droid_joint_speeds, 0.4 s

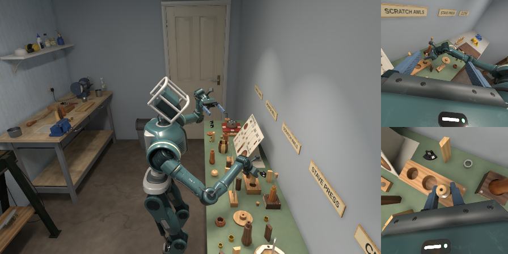R joints 52 20 -50 88 -134 71 9, 591 -32 124, 48 40 -78, 64 -77 -1, 29. L joints 61 53 -2 135 -80 81 27, 348 153 481, 53 -77 -35, -79 -60 12, 110. Torso joints 462. Base. Camera 254 -1254 1076, -5 89 -45, 100 4 -2

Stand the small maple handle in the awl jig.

[0.00, -0.01, -0.01, -0.03, 0.01, -0.03, -0.05, 1.00, 0.00, 0.00, 0.00, 0.00, 0.00, 0.00, 0.00, 0.00, 0.000, 0.000, 0.000, 0.000]
